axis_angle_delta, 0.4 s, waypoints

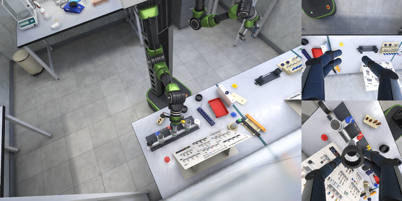R 525 -444 245, -1 0 -100, -69 73 1, 48, tips 0 -32 145, 12 33 146, -12 33 146. L 448 323 386, 19 5 -98, 34 93 12, 48, tips 0 33 145, 12 -32 147, -12 -32 146. Base. Camera 764 -712 1218, -42 24 -87, 65 75 -10

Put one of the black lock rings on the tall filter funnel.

right position: 0.2 -0.1 -7.5; rotation: 0.94 -0.33 -0.05 0.9; gripper: 3.3; thumb: 0.0 1.2 -0.3; index: 0.0 -1.1 -0.2; middle: 0.0 -1.1 -0.2
left position: 0.0 0.0 0.0; gripper: 4.8; thumb: 0.0 0.0 0.0; index: 0.0 0.0 0.0; middle: 0.0 -0.1 0.0
base: 0.0 0.0 0.0
